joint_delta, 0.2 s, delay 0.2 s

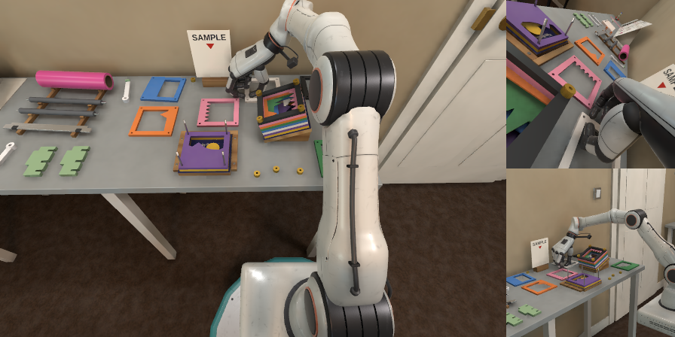R joints -4 39 66 14 87 -128, 716 176 778, 9 1 -100, -5 100 0, 0, tips 25 51 154, 26 83 155, 9 62 100, -14 57 89, -30 56 81. Torso joints 273. Base. Head 0 54. Camera 15 157 1329, 58 0 -81, 0 -100 0

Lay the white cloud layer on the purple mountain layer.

R500489471477537516499t501510496i501490496m500500493r500501493l500502494 B500500500
